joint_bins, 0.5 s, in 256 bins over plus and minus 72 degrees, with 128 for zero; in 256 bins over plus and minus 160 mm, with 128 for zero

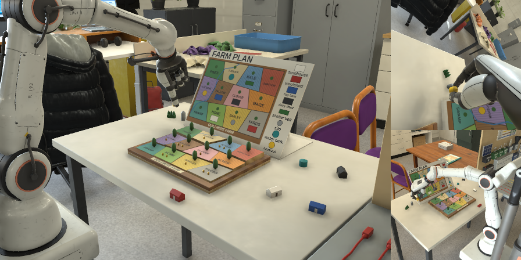R joints -8 10 99 16 44 -79, 676 148 898, 22 -16 -96, 59 81 0, 0, tips 21 60 176, 22 98 178, 9 62 90, -14 58 81, -31 59 73. Torso joints 315. Base. Camera -194 -837 1284, 66 67 -35, 71 -70 -1

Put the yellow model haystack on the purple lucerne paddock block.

148 106 153 143 150 75 0 128 129 127 128 127 128 128 128 128 127 130 127 128 128 128 128 128 128 128
